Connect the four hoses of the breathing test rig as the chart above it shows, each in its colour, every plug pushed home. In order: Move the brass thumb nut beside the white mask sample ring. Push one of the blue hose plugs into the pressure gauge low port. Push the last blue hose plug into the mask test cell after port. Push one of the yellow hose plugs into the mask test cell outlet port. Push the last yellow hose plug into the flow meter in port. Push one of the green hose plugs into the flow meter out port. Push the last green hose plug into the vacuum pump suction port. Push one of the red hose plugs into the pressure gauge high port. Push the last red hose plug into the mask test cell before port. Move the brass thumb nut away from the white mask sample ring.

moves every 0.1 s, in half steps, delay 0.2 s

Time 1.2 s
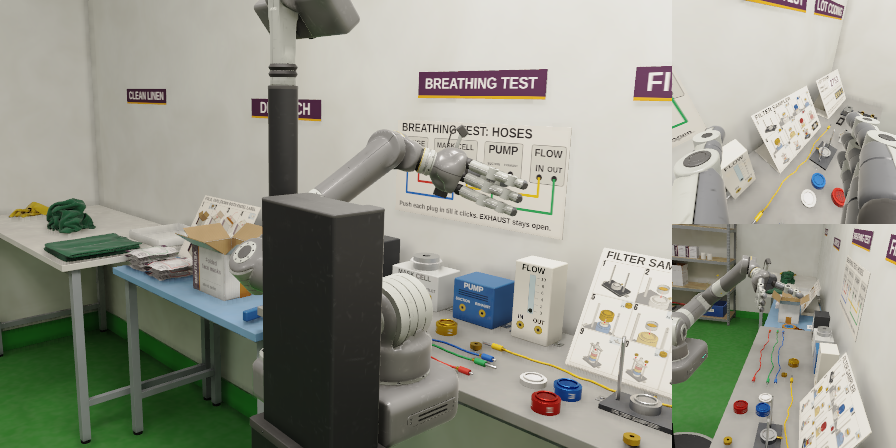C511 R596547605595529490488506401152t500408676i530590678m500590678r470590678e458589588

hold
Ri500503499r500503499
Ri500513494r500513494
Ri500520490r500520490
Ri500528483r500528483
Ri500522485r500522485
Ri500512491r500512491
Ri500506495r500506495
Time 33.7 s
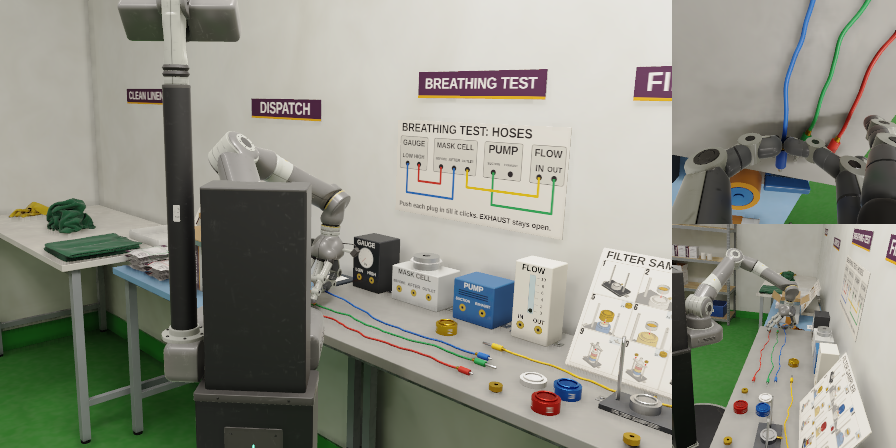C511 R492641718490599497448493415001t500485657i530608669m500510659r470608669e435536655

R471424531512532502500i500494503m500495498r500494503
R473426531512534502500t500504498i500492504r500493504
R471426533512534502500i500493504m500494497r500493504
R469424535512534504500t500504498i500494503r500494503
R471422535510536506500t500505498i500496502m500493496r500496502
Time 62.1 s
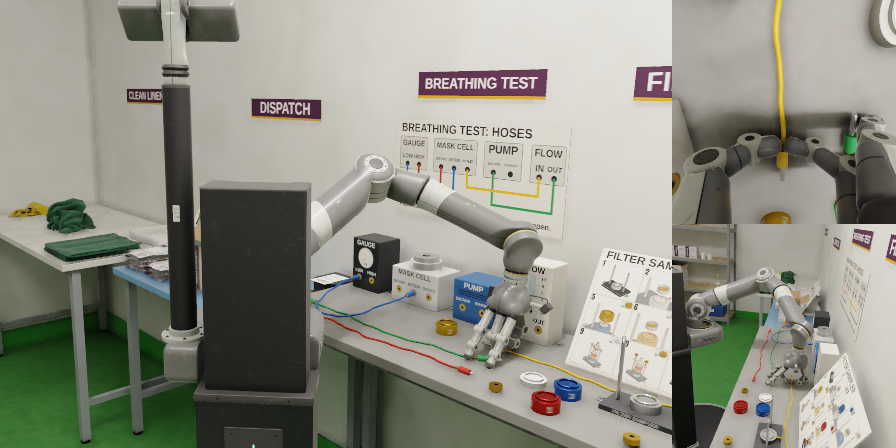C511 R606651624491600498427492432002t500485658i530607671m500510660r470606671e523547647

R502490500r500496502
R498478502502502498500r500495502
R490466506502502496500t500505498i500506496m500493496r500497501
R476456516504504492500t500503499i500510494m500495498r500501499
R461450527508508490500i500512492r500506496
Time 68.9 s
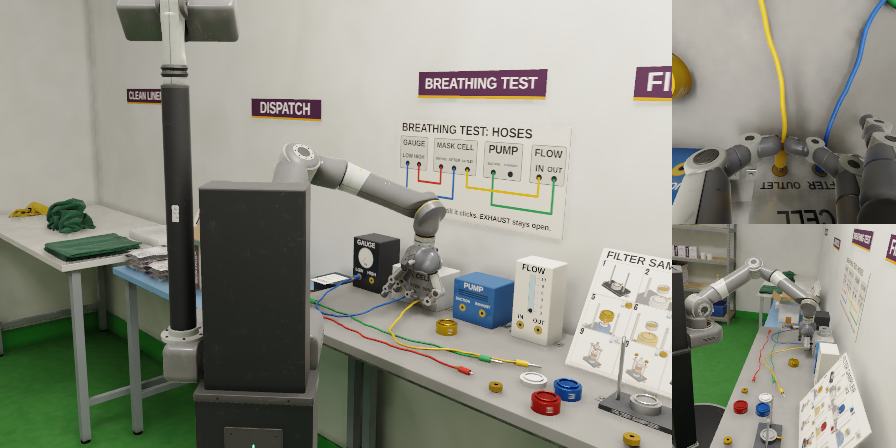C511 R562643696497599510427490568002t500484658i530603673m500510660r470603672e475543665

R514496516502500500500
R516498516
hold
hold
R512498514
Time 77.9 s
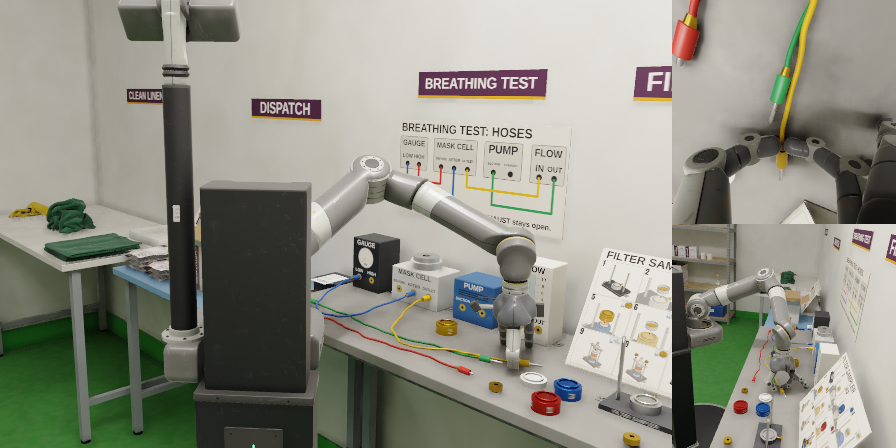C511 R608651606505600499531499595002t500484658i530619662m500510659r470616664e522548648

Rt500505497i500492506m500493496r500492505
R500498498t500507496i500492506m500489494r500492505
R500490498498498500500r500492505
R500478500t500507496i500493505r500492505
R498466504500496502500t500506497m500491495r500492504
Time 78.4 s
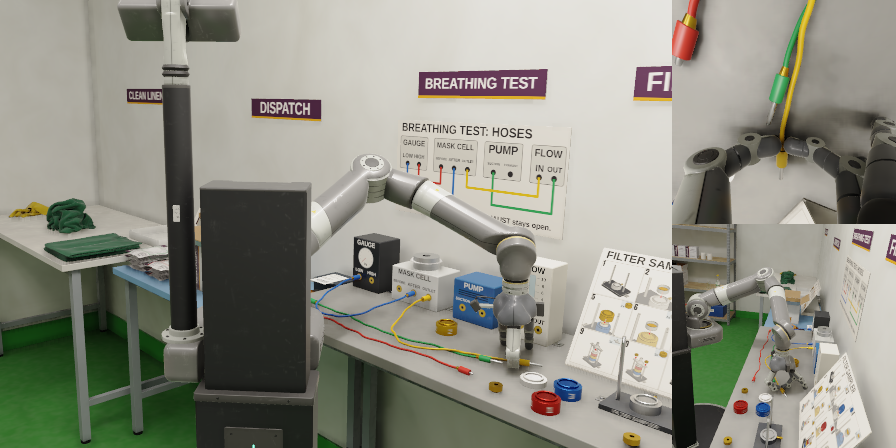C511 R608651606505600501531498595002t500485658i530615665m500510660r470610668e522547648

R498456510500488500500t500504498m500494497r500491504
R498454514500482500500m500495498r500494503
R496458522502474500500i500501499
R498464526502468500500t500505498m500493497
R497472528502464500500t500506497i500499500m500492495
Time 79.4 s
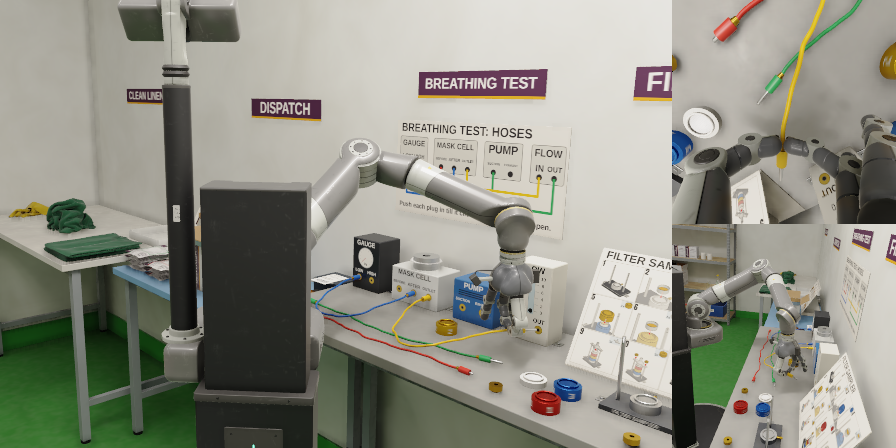C511 R606635615505600505493495600001t500485658i530606671m500510660r470595676e515537646

R497504528504464502500i500498501
R497504530504462502500
R497508530502464500500
R495510530502464500500
R495516528504468502500
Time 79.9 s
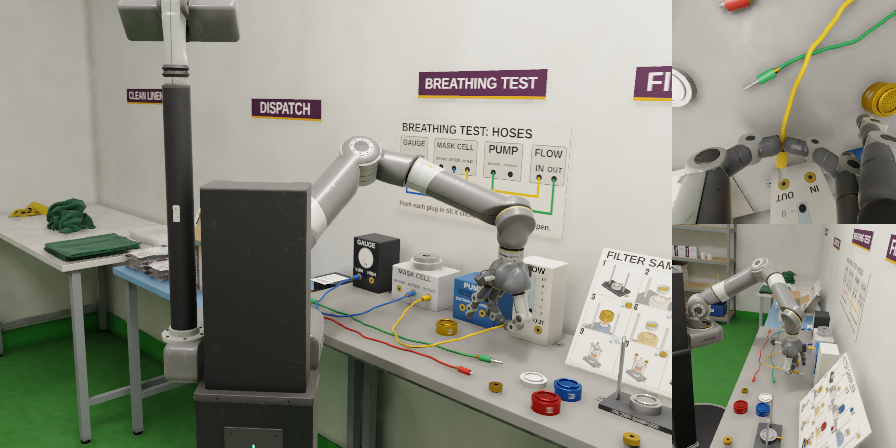C511 R605635624500600510454492588001t500485658i530601674m500509660r470595676e515536645

R500520522504474502500
R500522516502480500500
R500520512500488500500
R500518506500494500500t500507496i500498501m500490494
R502512502t500505497m500493496r500499501
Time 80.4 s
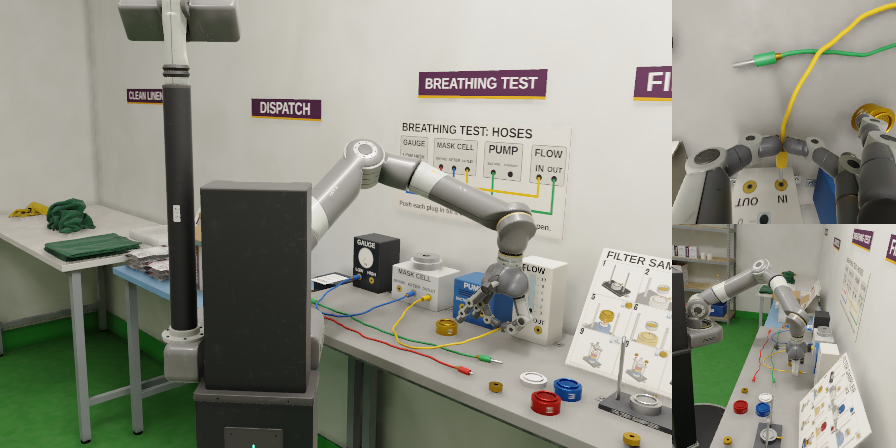C511 R605640631496599511431489572001t500485658i530601674m500509660r470595676e516538646

R502506500
R500502500
Ri500499500
hold
hold
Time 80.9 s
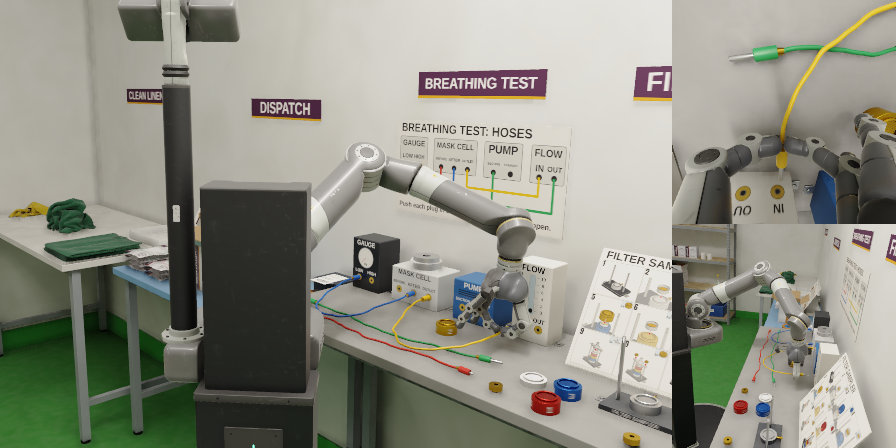C511 R605643632496599511429489570001t500485658i530599675m500510660r470594677e517540646

R504500504502502498500i500497501r500501499
R510502508504502496500t500504498m500494497
R514504512506504494500i500499500r500503499
R516504514506504492500i500501499r500504499
R514502514506504492500i500503499r500504498
R512502514i500504498r500503498
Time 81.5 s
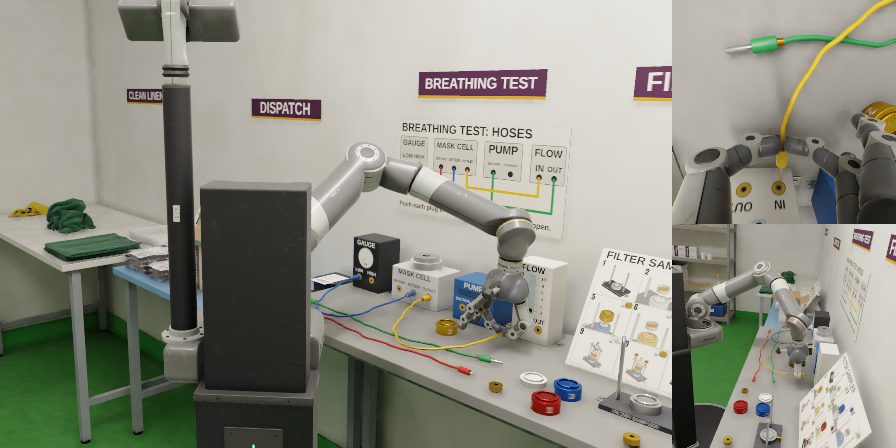C511 R607643634499599514431489571001t500485658i530596676m500510660r470595676e518540646

R510500510502500498500r500503498
R510500508i500503499
R508500508500496498500i500502499r500502499
R508500508500492500500i500502499r500502499
R510498510500492500500
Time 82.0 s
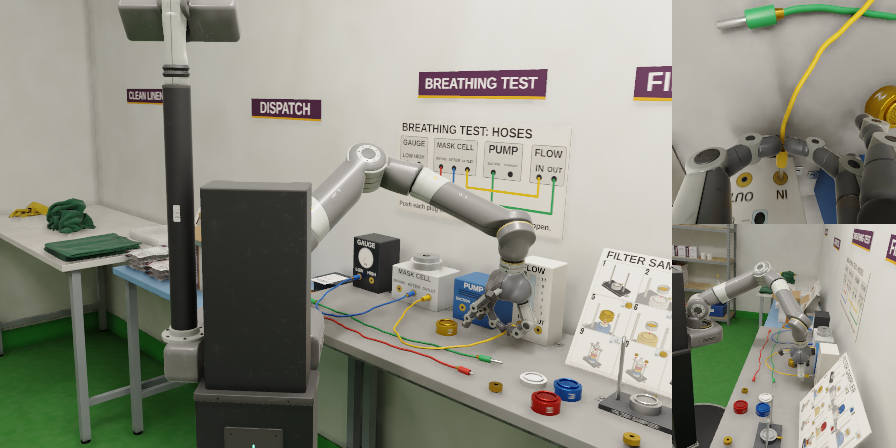C511 R610644637503599517431490572001t500485658i530600674m500510661r470600674e518541646

R510498508500492500500
R510498510i500499500
R514498514502498498500t500505497i500497501m500493496r500498501
R516498518i500496502m500492496r500496502
R516498516t500506497i500496502r500495503
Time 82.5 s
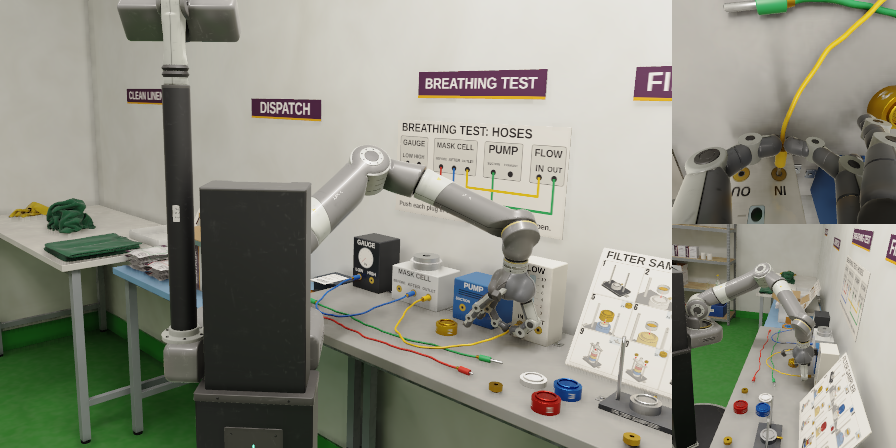C511 R612644638502599517427490568002t500485659i530602673m500510661r470602673e520542646

R516498518i500496502m500491495r500495502
R520498522
R522498524i500498501r500498501
R523496526
R516498518
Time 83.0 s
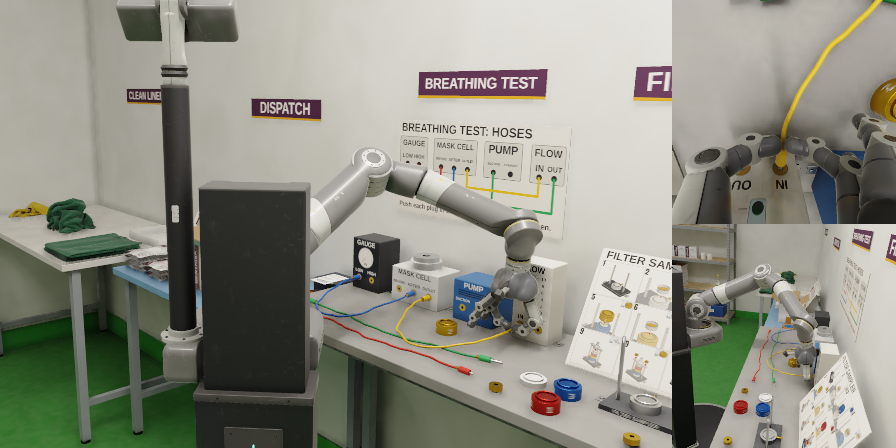C511 R614643640502599517427490567002t500486658i530596675m500511661r470595676e522543645

hold
hold
hold
R510498512
R506498508
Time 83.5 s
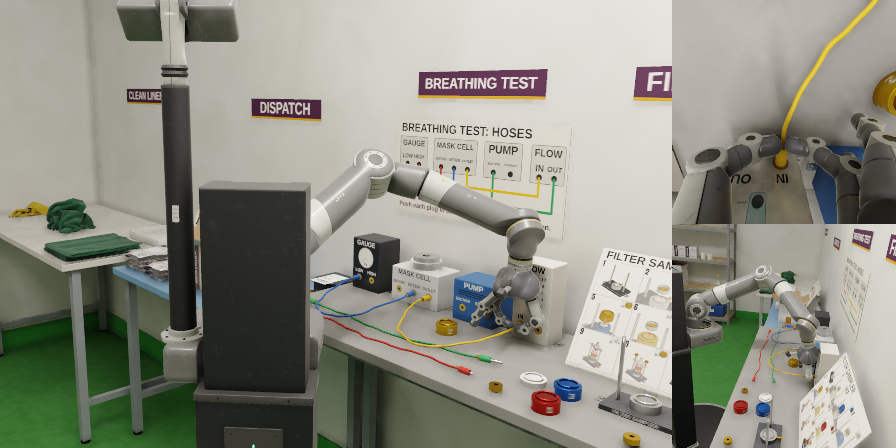C511 R616643642502599517427490567002t500485659i530595676m500511661r470595676e523544645

R500500504
R496500500
R494500498
R492502496i500499500r500499500
Rt500506496
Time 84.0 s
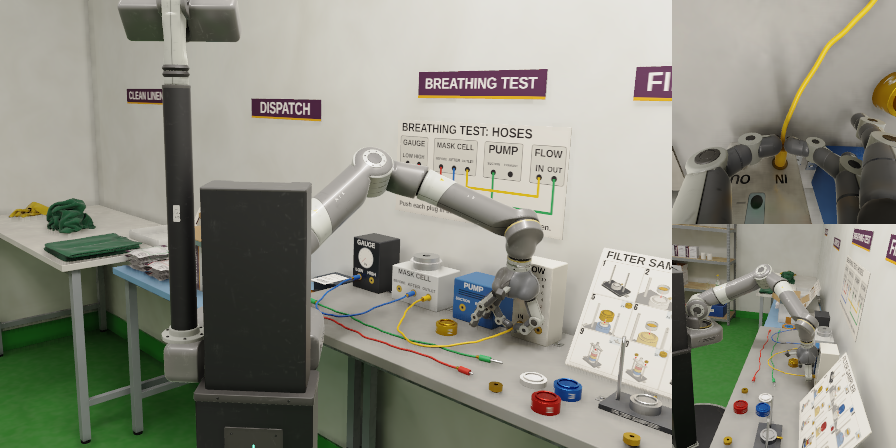C511 R616643642503598518427490567002t500485659i530595676m500510660r470595676e522543645

hold
R496500496
hold
Ri500501500m500492496r500501500
R498500498t500502497i500508497m500497497r500508496
R500500500t500496499i500520489m500505499r500520489
Rt500492499i500522487m500511500r500522487
R500500502t500492500i500519487m500511501r500520486
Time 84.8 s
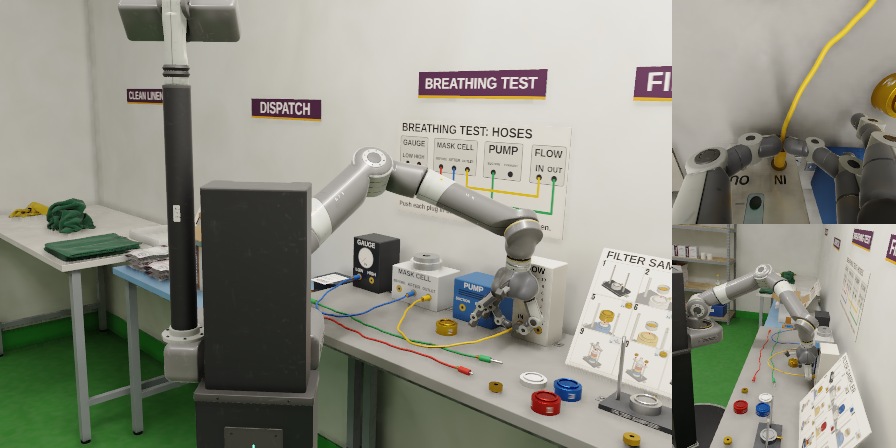C511 R615643642502598518427490567001t500485658i530597675m500510660r470596676e521543645

Ri500513489r500514489
R500498500r500508493
R498492498t500499500m500501500
R496486496
R492476492500502500500i500501500e488490502
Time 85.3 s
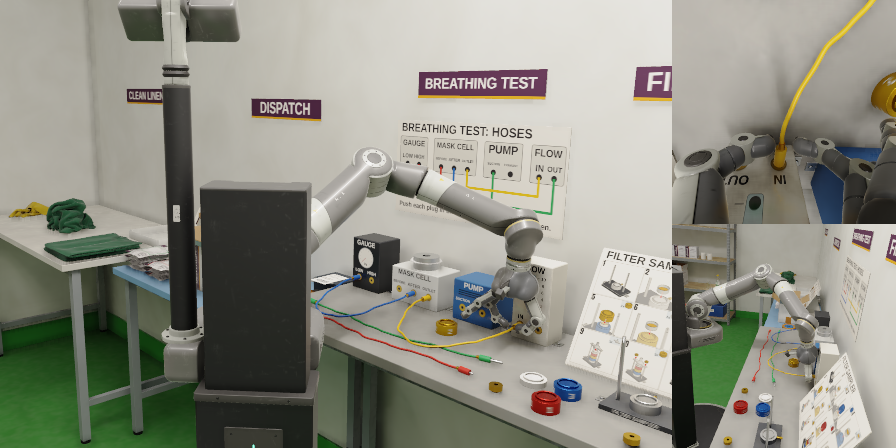C511 R615643642502598517427490567020t500477658i530622658m500521660r470623658e521543645

R488468488500504500500i500500501
R480464480500512500500i500500501
R473466471500518500500
R467472465498526500500
R463478461498532500500
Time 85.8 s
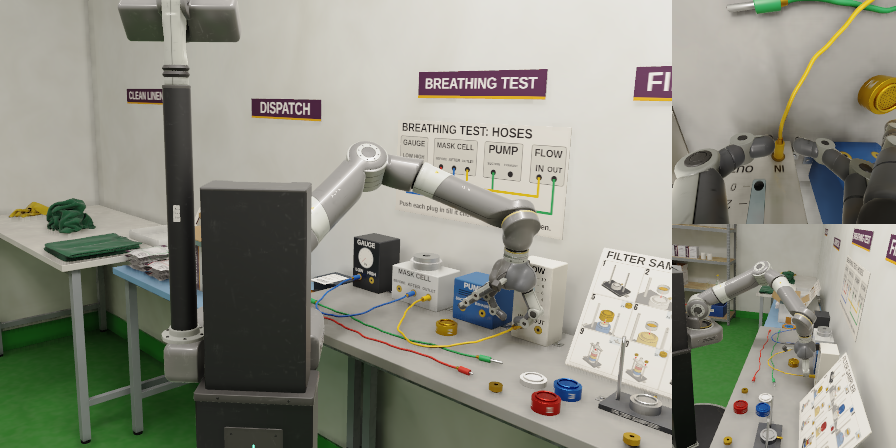C511 R612636639503598517430490570021t500477658i530625657m500521660r470624657e518539645

R461484461498536500500
R461486461496536502500
R465490463496536502500
R469492467498536502500
R471494469498536502500
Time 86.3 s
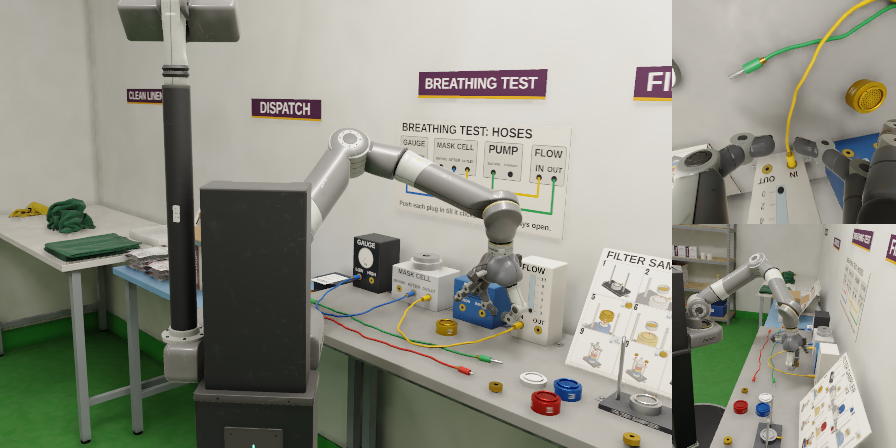C511 R603631629508599515451491587021t500477658i530624658m500521660r470624657e507531646

R475496472498536502500
R476498476498536504500
R478500476498538504500
R480500478498536502500
R480502480498536504500
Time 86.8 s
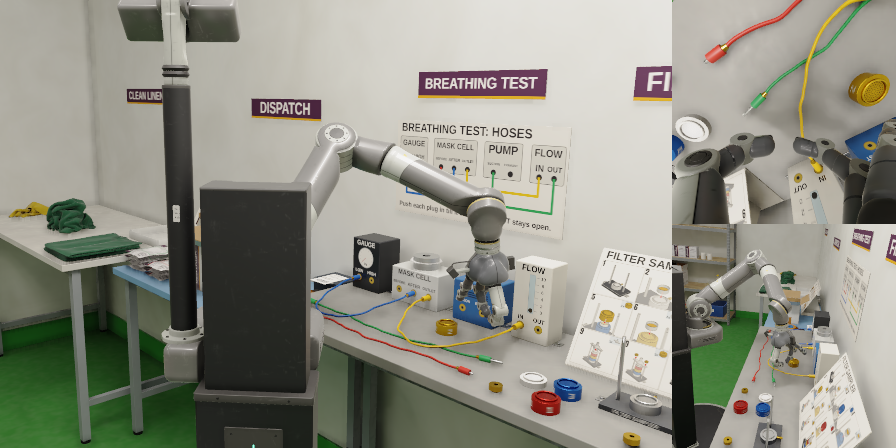C511 R595629620511599509488492599021t500477658i530624658m500521660r470624657e500529648

R482504482498536504500e492512516
R486508482498536504500
R488510486498536504500
R492514488498536504500
R496518492498536504500
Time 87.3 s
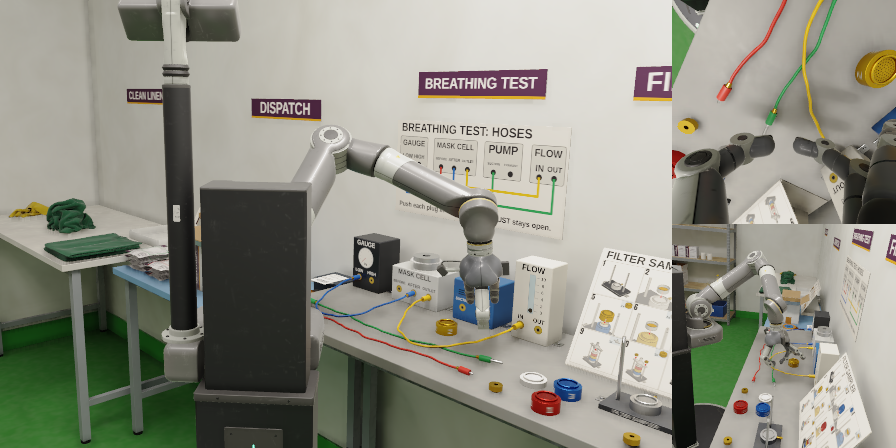C511 R590630614511599504524493597021t500477658i530624658m500521660r470624657e497530651

R498520496500536504500
R500518496500532504500
R500516496500526504500
R500510498500518502500
R500506500500510500500
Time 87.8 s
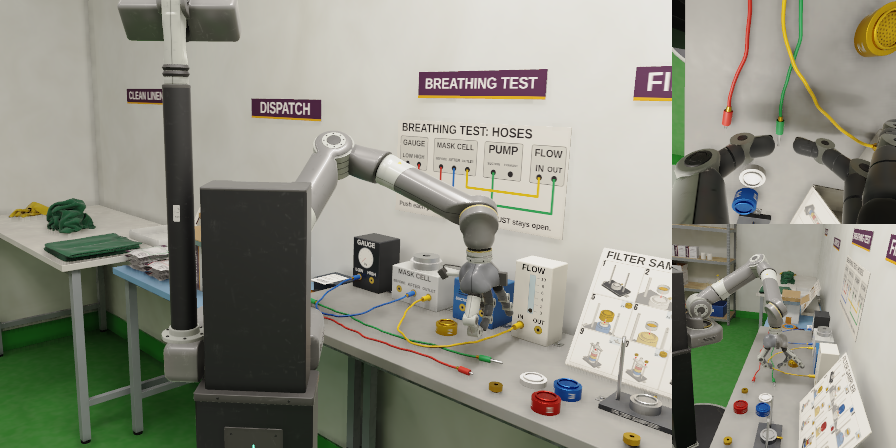C511 R588634612508600500553496585021t500477658i530624658m500521660r470624657e499534653

R500504500500506500500i500501499
hold
R500500500
hold
hold
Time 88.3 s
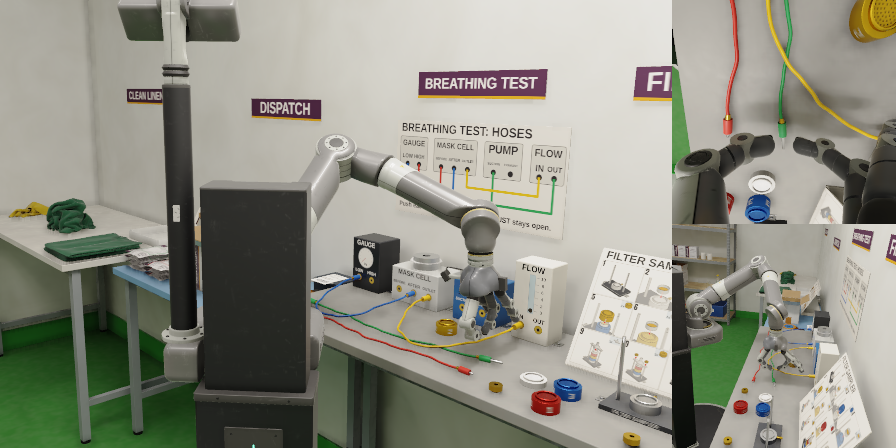C511 R589637612506600499564497577021t500477658i530624658m500521660r470624657e500536654

R498510502
R498522502
R496536502
R496544502
R496540502
R498532502
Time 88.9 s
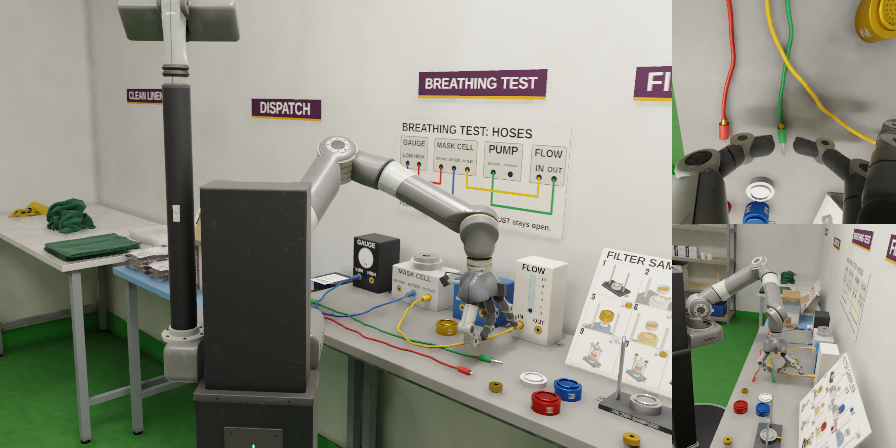C511 R588640612506600499564497577021t500477658i530623658m500521660r470624657e501538655

R498526500
R500522500
R500514500
R500510502
hold
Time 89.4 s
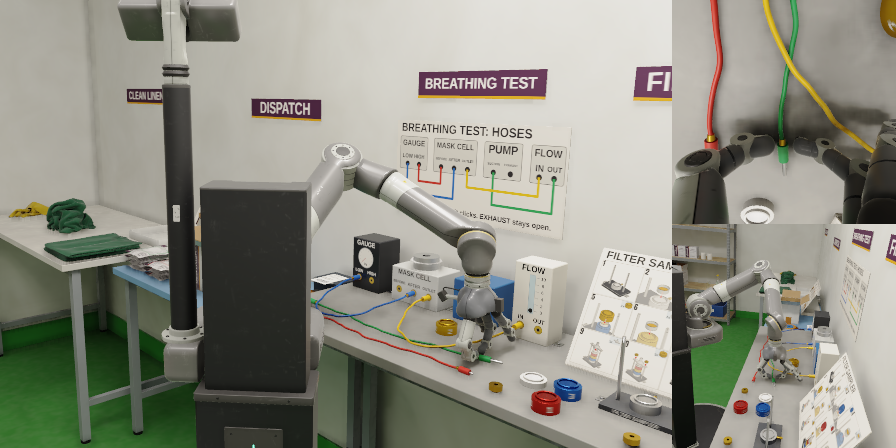C511 R587650613506600499564497577021t500477658i530623658m500521660r470624657e503542656

hold
Rt500504500m500496500
Rt500505500m500495500
Rm500495500
Rt500504500m500495500
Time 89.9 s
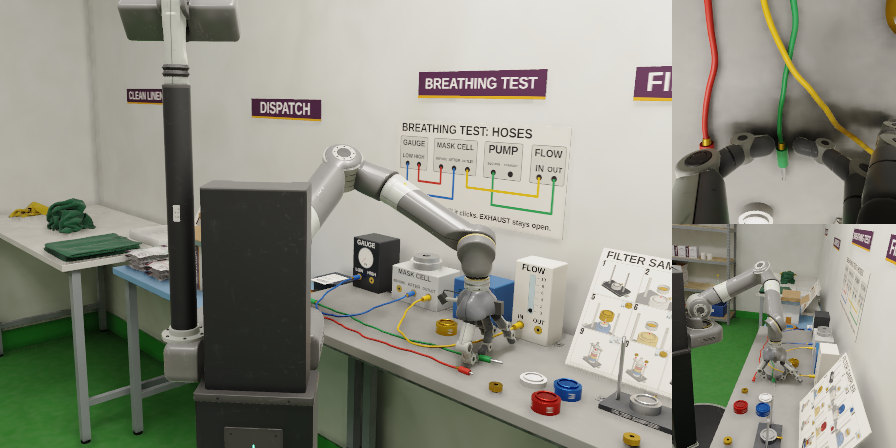C511 R588651613506600499564497577020t500477658i530623658m500520660r470624657e504542656

Rm500495500
Rt500503500m500495500
Rt500504500m500495500
Rt500499500m500495500
Rt500500499i500501499m500498498r500499501
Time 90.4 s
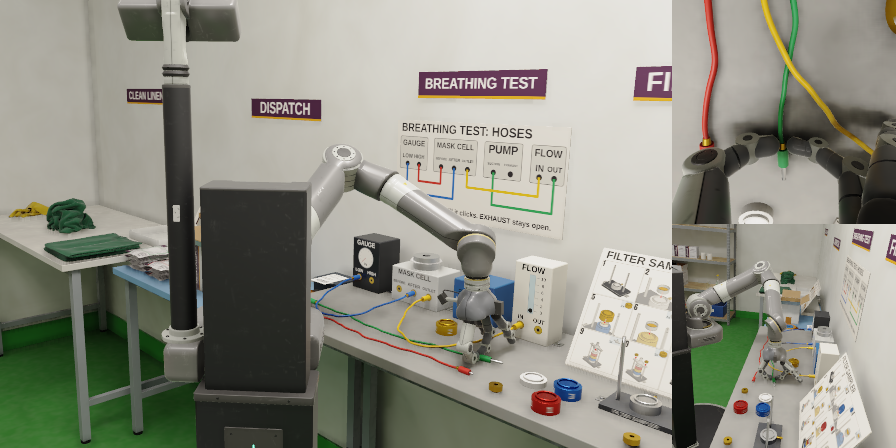C511 R588651613506600499564497577007t500483658i530623658m500513660r470624657e504542656

Rt500503498i500497503m500495497r500495504
Ri500494505m500495497r500493506
Ri500492506r500492506
Ri500493505r500492506
Ri500492506r500492506
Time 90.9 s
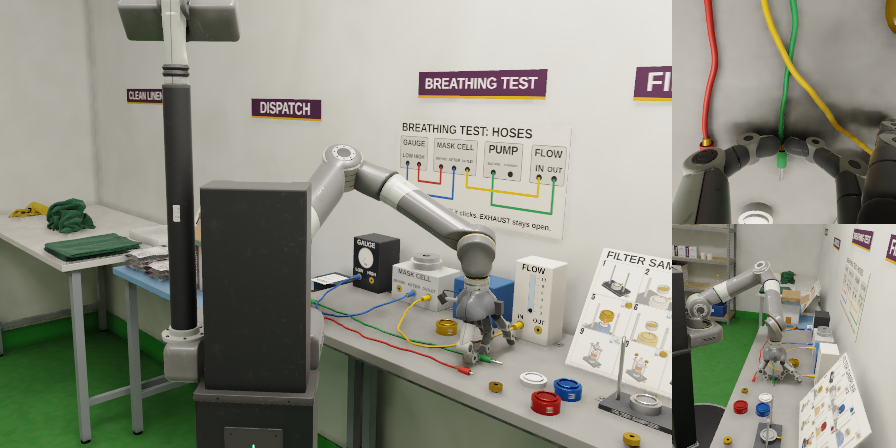C511 R588651613506600499564497577003t500483658i530622660m500510660r470622659e504542656

Ri500492505m500495497r500492505
Rt500504498i500492505m500494497r500492505
R498496498t500506498i500492505m500492496r500492505
R496490498t500506497i500492505m500491495r500493504
R494478494i500492505r500493504
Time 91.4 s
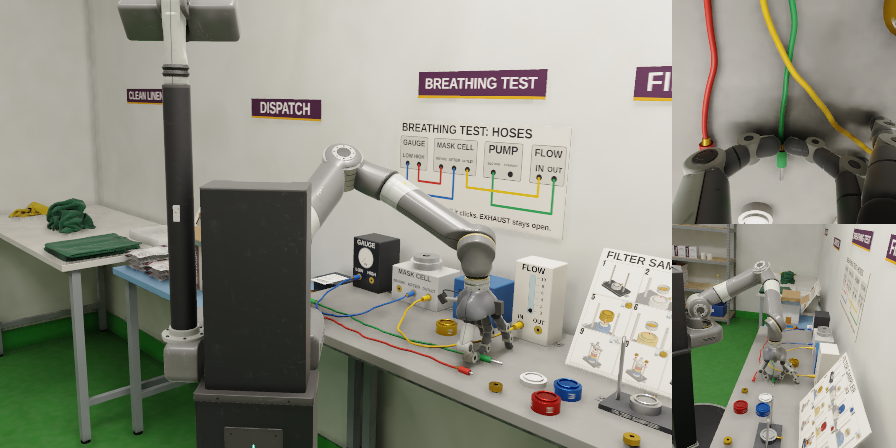C511 R588651613507600500564496577003t500484658i530613666m500510660r470609668e504542656

R490466488498498500500i500492505m500492496r500492504e484486498
R488448476500494496500t500503499i500492505m500495498e476476494
R491432466500490492500i500494503
R495420458500486488500t500504498i500497501m500494497
R501412452500482484500t500505497i500499500m500492496r500498501
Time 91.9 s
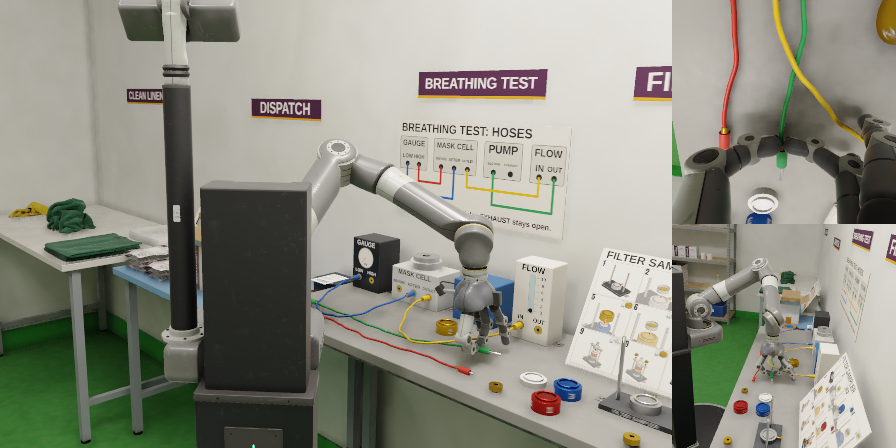C511 R586645611507600499563496578002t500484658i530603673m500510660r470599674e500538655

R507408448498478484500t500506497i500497501m500491495
R509406446498476482500m500490495
R511406446498478482500t500507496m500489494r500499501
R509406448498478482500t500508496m500488493e481462470
R511406448496476484500e483466468
